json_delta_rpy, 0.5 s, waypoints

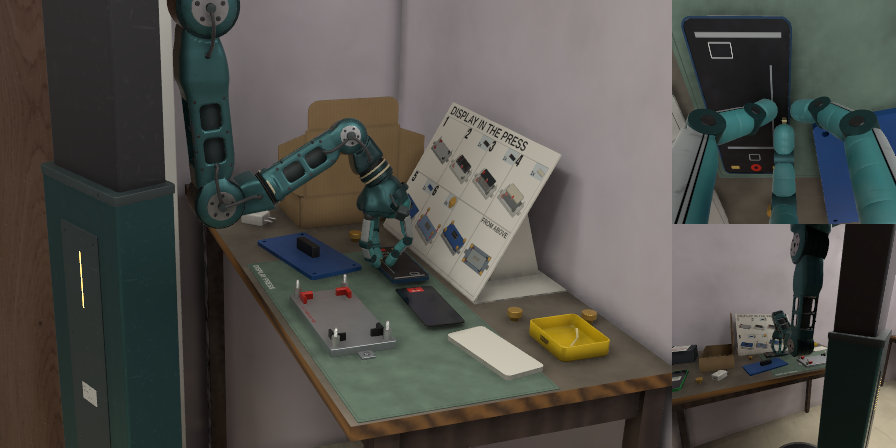R 361 -162 32, 0 0 -100, -58 81 0, 14, tips 0 -16 153, 13 8 153, -13 7 152. Base. Camera -915 -1381 731, 65 68 -34, 73 -68 2

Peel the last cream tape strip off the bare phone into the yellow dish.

{"arm": {"position": {"x": 0.0, "y": 0.0, "z": -0.2}, "rotation": {"roll": 0.0, "pitch": -0.1, "yaw": 0.0}, "grip": 0.00, "thumb": {"thumb_x": 0.0, "thumb_y": 9.3, "thumb_z": 0.1}, "index": {"index_x": -6.8, "index_y": -4.0, "index_z": 0.2}, "middle": {"middle_x": 6.3, "middle_y": -3.7, "middle_z": 0.7}}}
